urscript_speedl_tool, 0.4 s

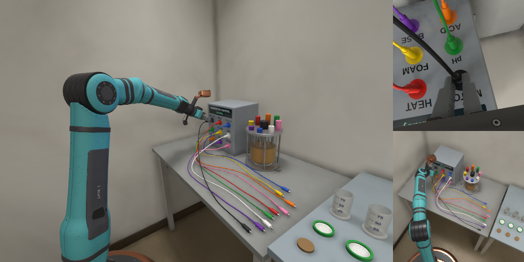R 51 301 1135, 70 57 43, -52 0 85, 12. Base. Camera 1251, -2 31 95, 100 7 0

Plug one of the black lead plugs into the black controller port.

speedl(in_tool([-0.017, -0.001, 0.024, -0.07, -0.02, 0.10]), a=5)
rq_move(254)
set_base([0.000, 0.000, 0.000])
